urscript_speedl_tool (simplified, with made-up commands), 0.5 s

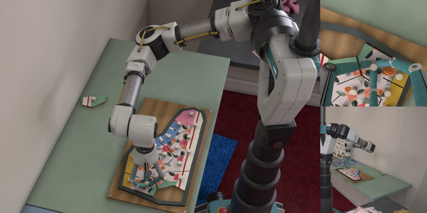R -37 1389 937, 1 100 2, -92 0 40, 10, tips 0 -11 199, 11 6 199, -9 5 200. Base. Camera 1420, 0 73 68, 100 -1 0

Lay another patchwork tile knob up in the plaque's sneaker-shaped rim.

speedl(in_tool([0.000, 0.000, 0.000, 0.00, 0.00, 0.00]), a=5)
rq_move(231)
set_thumb([0.000, -0.014, 0.002])
set_index([0.015, 0.010, 0.004])
set_middle([-0.015, 0.011, 0.004])
set_base([0.000, 0.000, 0.000])
